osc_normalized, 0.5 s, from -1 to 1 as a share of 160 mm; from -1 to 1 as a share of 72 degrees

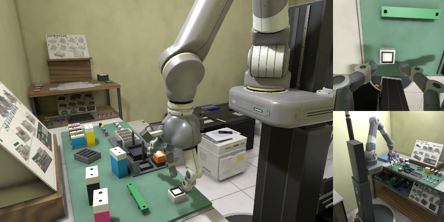R 459 158 70, 1 -4 -100, 13 -99 4, 45, tips 0 -35 176, 30 124 157, 0 33 178, -30 124 157. Camera 650 628 394, -31 -91 -28, -94 33 -3

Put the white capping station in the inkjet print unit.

[0.002, 0.007, -0.051, 0.002, 0.002, 0.003, 0.41, 0.000, 0.000, 0.000, 0.000, 0.000, 0.000, 0.000, 0.000, 0.000, 0.000, 0.000, 0.000]
